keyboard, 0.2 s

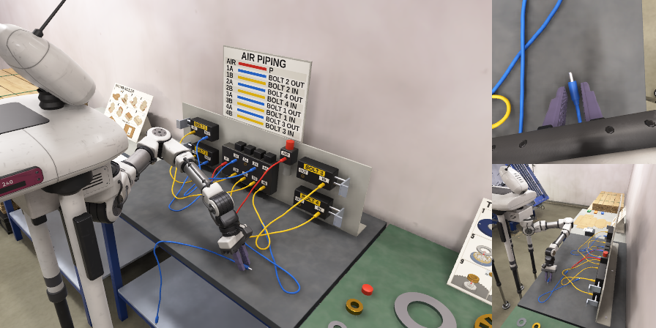R 24 840 906, 36 91 -22, -52 0 -85, 23. Base. Camera 1705, 2 46 89, 100 -4 0

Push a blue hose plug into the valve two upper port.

> f2
